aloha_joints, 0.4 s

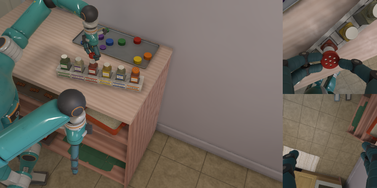R joints 157 72 -104 80 -56 105 129, 510 -252 1150, 0 0 -100, 0 100 0, 126, tips 0 -75 146, 12 74 147, -12 74 147. L joints 135 94 -86 108 -66 99 -8, 448 317 1034, 0 0 -100, 61 -79 0, 29, tips 0 25 130, 12 -21 130, -12 -21 130. Torso joints 385. Base. Camera 666 -685 1947, 3 65 -76, 100 5 8
[2.349, 1.634, -1.499, 1.891, -1.155, 1.736, -0.137, 0.23, 0.000, 0.025, 0.130, 0.012, -0.021, 0.130, -0.012, -0.021, 0.130, 2.748, 1.251, -1.822, 1.392, -0.978, 1.832, 2.245, 1.00, 0.000, -0.075, 0.146, 0.012, 0.074, 0.147, -0.012, 0.074, 0.147, 0.385, 0.000, 0.000, 0.000]

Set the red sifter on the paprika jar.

[2.328, 1.663, -1.498, 1.912, -1.152, 1.697, -0.150, 0.11, 0.000, 0.019, 0.127, 0.012, -0.016, 0.128, -0.012, -0.017, 0.128, 2.748, 1.251, -1.822, 1.392, -0.977, 1.832, 2.245, 1.00, 0.000, -0.075, 0.146, 0.012, 0.074, 0.147, -0.012, 0.074, 0.147, 0.385, 0.000, 0.000, -0.001]
